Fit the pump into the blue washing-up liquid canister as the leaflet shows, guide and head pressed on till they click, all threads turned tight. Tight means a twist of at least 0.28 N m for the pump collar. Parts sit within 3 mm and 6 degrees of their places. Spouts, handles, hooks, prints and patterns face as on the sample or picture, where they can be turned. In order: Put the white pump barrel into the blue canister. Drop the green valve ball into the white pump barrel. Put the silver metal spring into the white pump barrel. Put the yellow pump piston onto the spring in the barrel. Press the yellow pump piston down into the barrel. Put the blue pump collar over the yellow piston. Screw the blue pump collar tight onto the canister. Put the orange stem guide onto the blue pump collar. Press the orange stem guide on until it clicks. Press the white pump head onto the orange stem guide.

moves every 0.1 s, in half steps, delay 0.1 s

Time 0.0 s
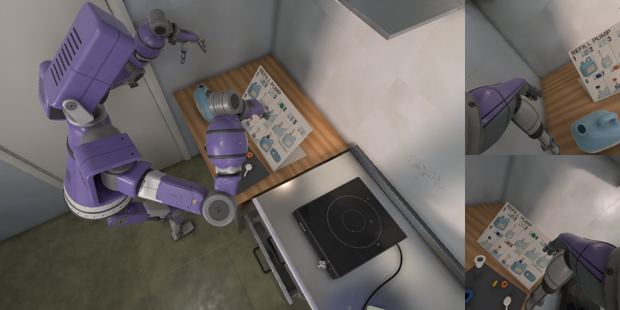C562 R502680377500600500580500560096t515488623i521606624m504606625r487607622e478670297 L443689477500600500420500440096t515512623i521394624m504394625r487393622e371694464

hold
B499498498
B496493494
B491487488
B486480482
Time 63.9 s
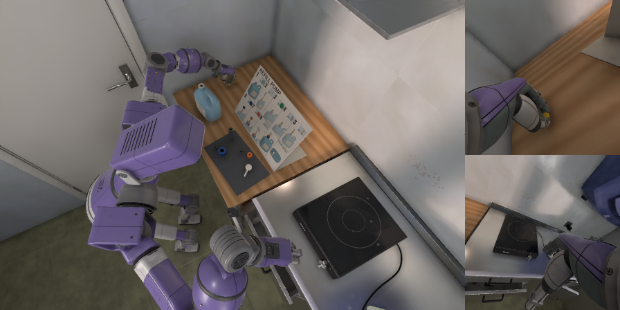C562 R514680268500600500600500500096t515488623i521606624m504606625r487607622e463686224 L479764507500600500410500456008t515467624i524444626m506444625r490459559e403685457

Lt500497499i499501499m500501499
L500502500t500501500i500501500m500501500
Li500499500m500499500
Lt500501500i500498500m500498500
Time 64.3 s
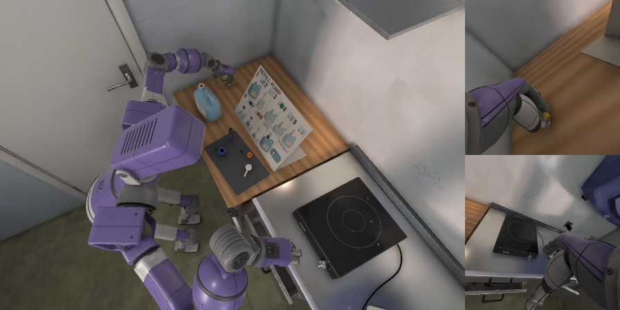C562 R514680268500600500600500500096t515488623i521606624m504606625r487607622e463686224 L479764507500600500410500456009t515468625i524444626m506444625r490459559e403685457

Lt500502500i500497500m500497500
L500502500t500503500i500496500m500496500
Lt500504500i500491500m500492500r500501503
Lt500501500i500491500m500491500r500501504
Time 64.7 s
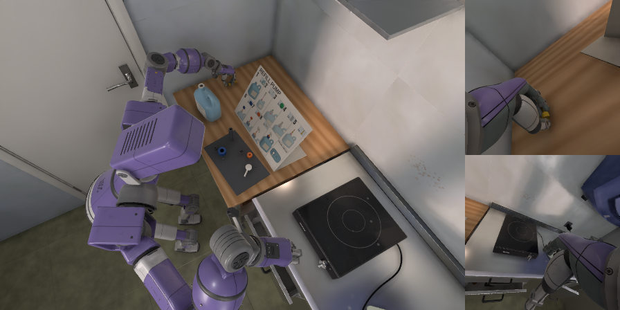C562 R514680268500600500600500500096t515488623i521606624m504606625r487607622e463686224 L479764507500600500410500456015t515470625i524440626m506441625r490459559e403685457

Li499493500m501492500r500501505
hold
L500500500r500500502
L500498500i499501500m501499501r500500501
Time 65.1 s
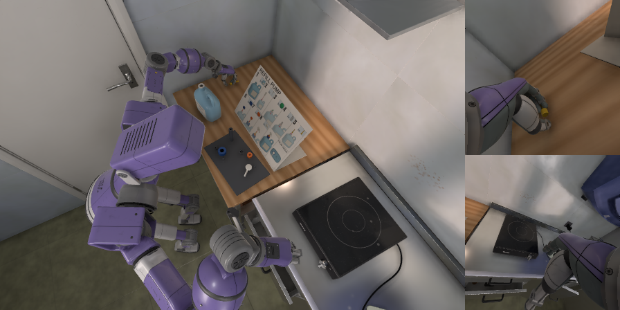C562 R514680268500600500600500500096t515488623i521606624m504606625r487607622e463686224 L479764507500600500410500456024t515471625i524432626m506433625r490460565e403685457

L500494500m501500501r500500501
L500488500i499503500m501501501
L500482500500496500500i500503499m500502500
L500476502500492500500i500503499m500502500
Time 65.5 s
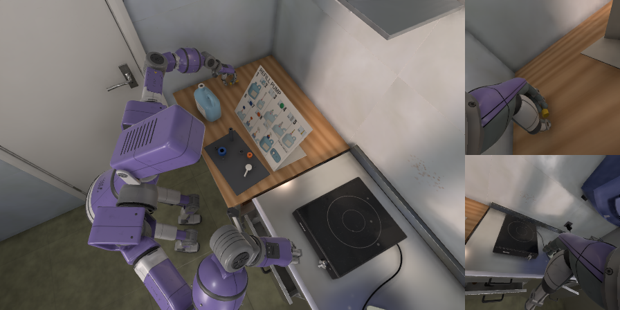C562 R514680268500600500600500500096t515488623i521606624m504606625r487607622e463686224 L479763507500600500410500456023t515471625i523433626m507433626r490460566e403685456

L502478502500484502500
L504486502500472502500i500502500m500501500
L508496501500464502500m500501500
L508500503500462502500m500501500
